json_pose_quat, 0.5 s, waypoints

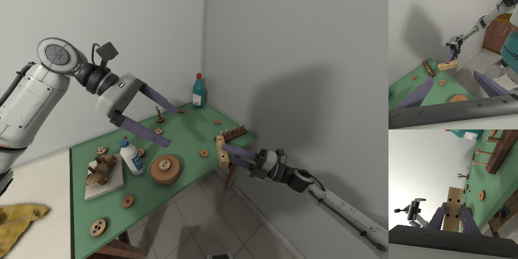R 458 -157 846, 55 84 0, 0 -1 -100, 43. L 448 35 1013, -9 -74 -67, -99 15 -4, 128. Base. Head -6 43. Camera 153 -8 1262, 73 -7 -68, -10 -100 0
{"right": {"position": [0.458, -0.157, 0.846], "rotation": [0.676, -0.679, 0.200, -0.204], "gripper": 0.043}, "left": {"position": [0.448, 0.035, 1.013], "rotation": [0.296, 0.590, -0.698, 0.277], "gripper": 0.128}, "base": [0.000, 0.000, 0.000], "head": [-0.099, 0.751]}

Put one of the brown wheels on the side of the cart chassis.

{"right": {"position": [0.458, -0.157, 0.847], "rotation": [0.677, -0.679, 0.200, -0.204], "gripper": 0.033}, "left": {"position": [0.485, -0.017, 0.974], "rotation": [0.265, 0.633, -0.678, 0.262], "gripper": 0.101}}
